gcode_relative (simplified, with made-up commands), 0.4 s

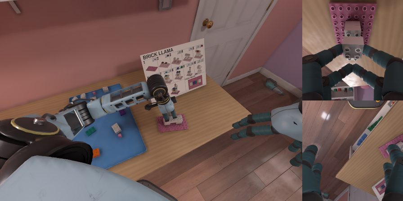R 360 -160 320, 0 0 -100, 0 100 0, 112, tips 19 -66 131, 19 66 131, -19 66 131, -19 -66 131. L 464 114 98, 20 -28 -94, 81 58 1, 25, tips 18 21 130, 19 -20 130, -19 -5 126, -19 5 126. Base. Camera 119 36 641, 54 30 -79, 48 -88 0

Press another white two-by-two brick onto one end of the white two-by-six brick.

T2 G91 G1 X-0.5 Y0.2 Z-7.6 A-0.7 B1.4 C0.0 S10.1
T2 M100 (index) -1.0 0.0 -1.0
T2 M100 (ring) 0.0 -1.4 -0.9
